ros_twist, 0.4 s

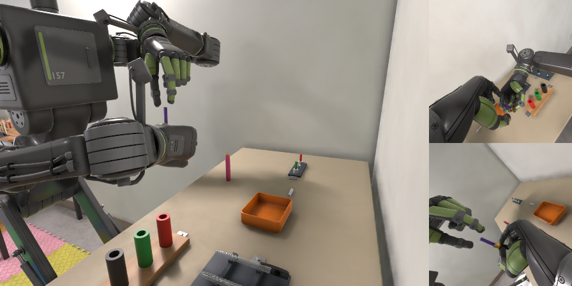R 453 -47 973, -80 59 -12, 60 76 -24, 0, tips 12 37 105, 20 55 108, 6 45 63, -10 43 56, -22 41 51. L 452 -45 1045, 9 -18 -98, -92 37 -15, 28, tips 15 -17 125, 15 -76 125, 6 -44 74, -10 -40 67, -21 -39 59. Base. Camera 786 -435 1087, -47 84 -27, 88 48 -4

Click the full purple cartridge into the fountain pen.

right_twist: {linear: {x: 0.000, y: 0.001, z: 0.000}, angular: {x: 0.00, y: 0.00, z: 0.00}}
right_gripper: {position: 0.000}
right_thumb: {thumb_x: 0.000, thumb_y: 0.000, thumb_z: 0.000}
right_index: {index_x: 0.000, index_y: 0.000, index_z: 0.000}
right_middle: {middle_x: 0.000, middle_y: 0.000, middle_z: 0.000}
right_ring: {ring_x: 0.000, ring_y: 0.000, ring_z: 0.000}
right_little: {little_x: 0.000, little_y: 0.000, little_z: 0.000}
left_twist: {linear: {x: 0.006, y: 0.003, z: -0.019}, angular: {x: -0.23, y: 0.16, z: -0.06}}
left_gripper: {position: 0.016}
left_thumb: {thumb_x: 0.000, thumb_y: -0.010, thumb_z: 0.000}
left_index: {index_x: 0.000, index_y: 0.012, index_z: 0.000}
left_middle: {middle_x: 0.000, middle_y: 0.000, middle_z: 0.000}
left_ring: {ring_x: 0.000, ring_y: 0.000, ring_z: 0.000}
left_little: {little_x: 0.000, little_y: 0.000, little_z: 0.000}
cmd_vel: {linear: {x: 0.000, y: 0.000}, angular: {z: 0.000}}
